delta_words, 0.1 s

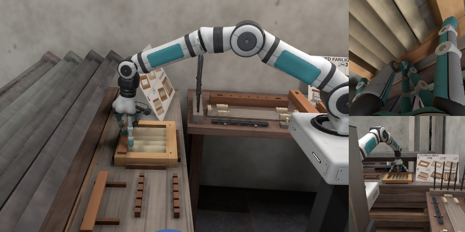R -165 568 1052, -9 100 0, -100 -9 -2, 0, tips 0 -7 147, 103 -34 138, 4 3 149, -8 5 148, -107 -35 134. Camera 1446, 2 43 90, 100 -4 0

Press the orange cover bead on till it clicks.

R right 4 down 18 tipright 1t500518488i503499497m487486490r512488489l504502503
